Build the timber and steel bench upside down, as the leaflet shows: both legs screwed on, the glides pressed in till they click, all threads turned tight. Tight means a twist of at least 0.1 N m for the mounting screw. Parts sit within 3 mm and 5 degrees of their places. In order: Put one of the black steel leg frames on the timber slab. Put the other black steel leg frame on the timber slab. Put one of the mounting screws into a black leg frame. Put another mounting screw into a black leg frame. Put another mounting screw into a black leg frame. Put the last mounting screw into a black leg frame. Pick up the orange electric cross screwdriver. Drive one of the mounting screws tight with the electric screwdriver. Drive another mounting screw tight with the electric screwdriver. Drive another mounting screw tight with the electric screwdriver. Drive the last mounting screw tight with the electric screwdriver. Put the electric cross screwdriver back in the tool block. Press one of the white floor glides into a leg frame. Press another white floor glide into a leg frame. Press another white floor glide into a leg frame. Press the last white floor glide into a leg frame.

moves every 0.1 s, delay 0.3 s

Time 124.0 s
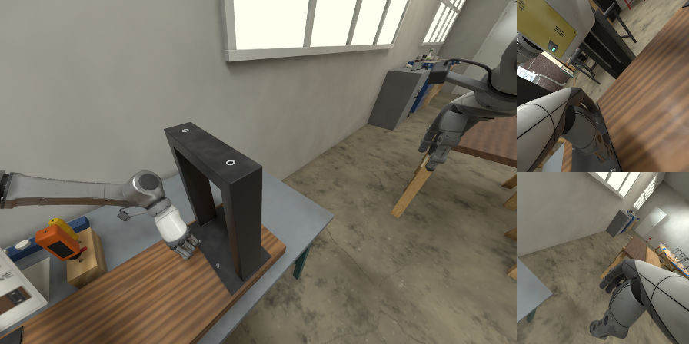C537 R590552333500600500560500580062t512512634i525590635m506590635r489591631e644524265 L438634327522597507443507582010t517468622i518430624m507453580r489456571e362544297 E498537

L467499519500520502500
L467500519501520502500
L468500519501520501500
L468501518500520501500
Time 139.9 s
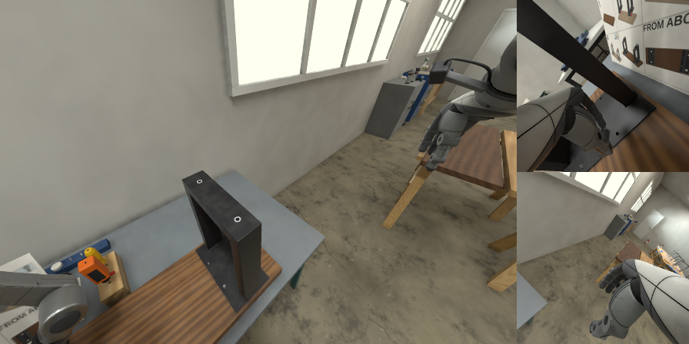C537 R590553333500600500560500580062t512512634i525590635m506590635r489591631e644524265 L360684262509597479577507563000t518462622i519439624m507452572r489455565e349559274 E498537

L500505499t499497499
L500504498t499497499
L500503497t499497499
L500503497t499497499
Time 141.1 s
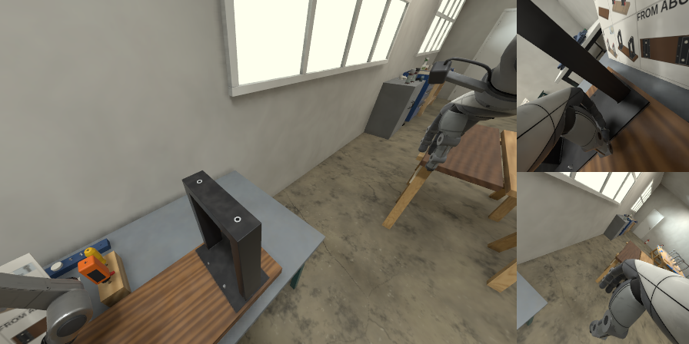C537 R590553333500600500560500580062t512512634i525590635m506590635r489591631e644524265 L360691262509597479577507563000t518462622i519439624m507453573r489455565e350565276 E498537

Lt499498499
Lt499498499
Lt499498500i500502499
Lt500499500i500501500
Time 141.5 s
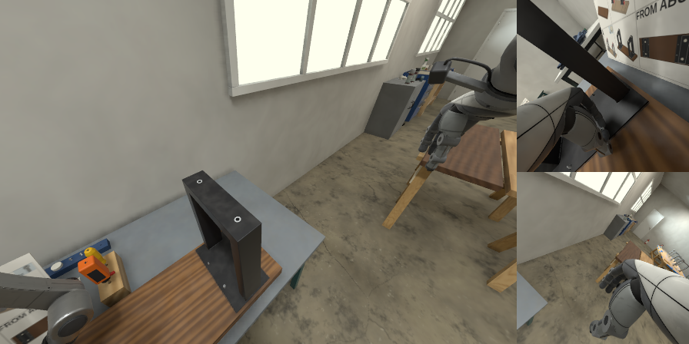C537 R590553333500600500560500580062t512512634i525590635m506590635r489591631e644524265 L360691262509597479577507563000t518461622i519439624m507452573r489455565e350565276 E498537

Lt500501500i500499500
hold
Lt500501500i500499500
Lt500501500i500499500
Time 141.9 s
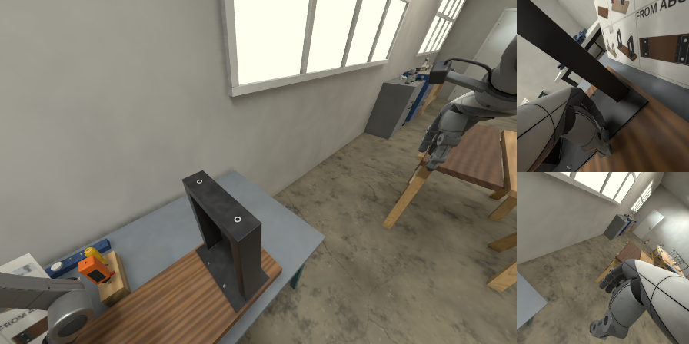C537 R590553333500600500560500580062t512512634i525590635m506590635r489591631e644524265 L360691262509597479577507563000t518462622i519438624m506452573r489455565e350565276 E498537

Lt499503500i499497500
Lt499506500i499493500m500500502r500501502
Lt499505500r500501504
Lt499502500m500500502r500501505
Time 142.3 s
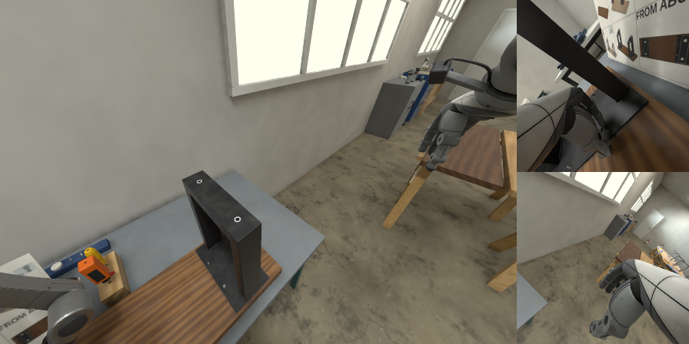C537 R590553333500600500560500580062t512512634i525590635m506590635r489591631e644524265 L360691262509597479577507563002t517463622i519437624m506452573r489455565e350565276 E498537

Lm500500502r500501504
Lm500500502
Li500500499m500500502
Lm500500502r500500501
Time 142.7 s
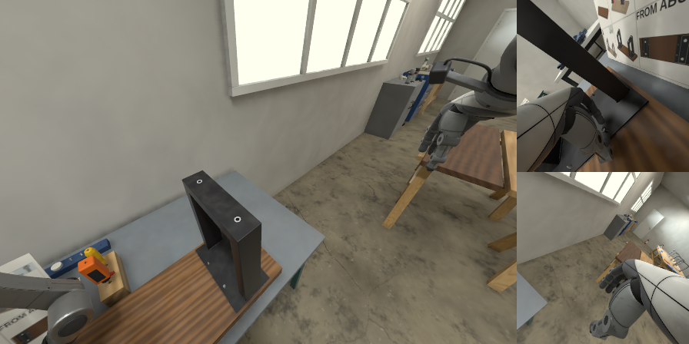C537 R590553333500600500560500580062t512512634i525590635m506590635r489591631e644524265 L360691262509597479577507563010t517468622i518430624m506452575r489456569e350565276 E498537

Lm500500502
Lm500500502
L501494499m500500502
L501488500
L503481501500501500500
L506477503500503500500
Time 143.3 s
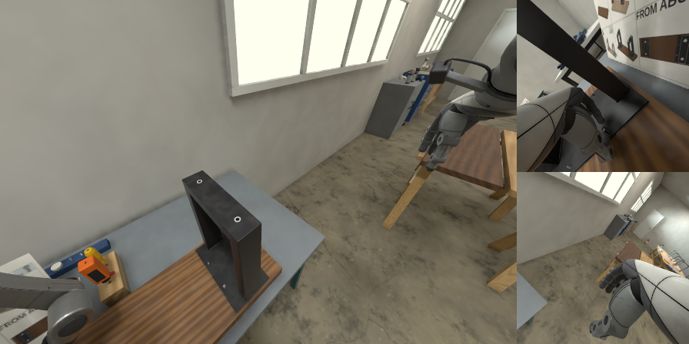C537 R590553333500600500560500580062t512512634i525590635m506590635r489591631e644524265 L360690262509597479577507563010t517468622i518430623m507453579r489457571e350564276 E498537

L514480507500508501500e499491499
L522486511500513501500e503500509
L527490515500516500500
L530490518500517500500
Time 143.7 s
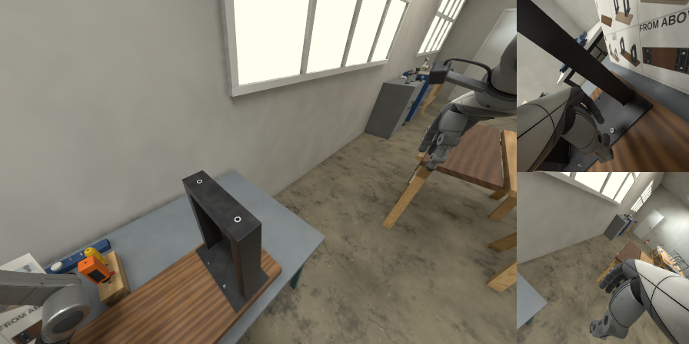C537 R590553333500600500560500580062t512512634i525590635m506590635r489591631e644524265 L363682264507598479581507559010t517468622i518430623m507453580r489457571e348559274 E498537

L532489520500518500500
L532488522500518500500
L531485526500518501500
L530483530500518501500
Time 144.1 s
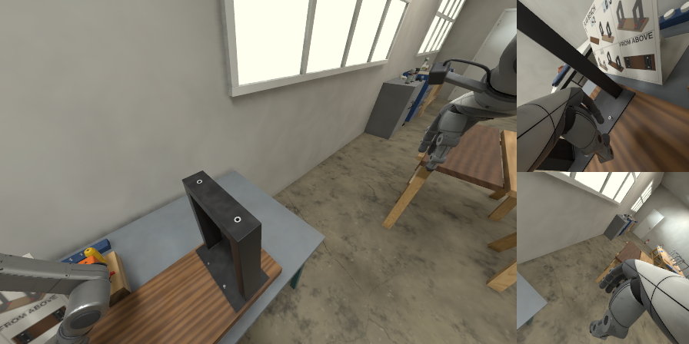C537 R590553333500600500560500580062t512512634i525590635m506590635r489591631e644524265 L375677271502598478593507537010t517468622i518430623m507453580r489457571e352561282 E498537

L528480534500517500500
L525477537500515500500
L520475540500513500500e518482525
L515474542500511500500e515479519
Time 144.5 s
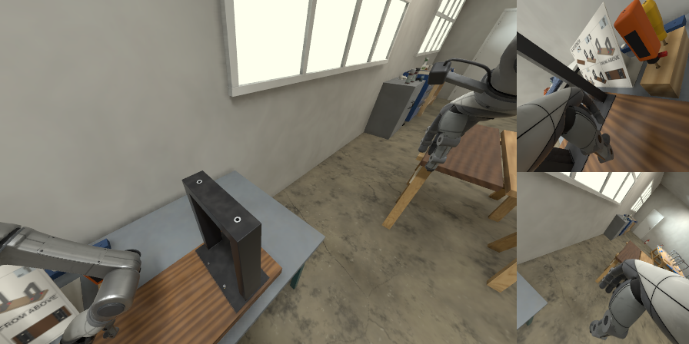C537 R590553333500600500560500580062t512512634i525590635m506590635r489591631e644524265 L387670284495598479599507512010t517468622i518430623m507453580r489457571e360561295 E498537

L509473543500508500500e510478511
L504472543500506500500e507477506
L498472542500504500500e504476502
L493472542501502500500e501476498
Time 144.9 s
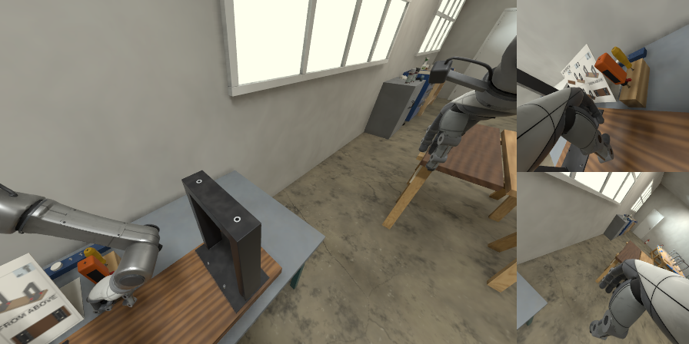C537 R590553333500600500560500580062t512512634i525590635m506590635r489591631e644524265 L394659302492597479600507495010t517468622i518430623m507453580r489457571e365552302 E498537

L487473542e500478496
L483474541501499500500
L479474539500497500500
L476475537500497500500
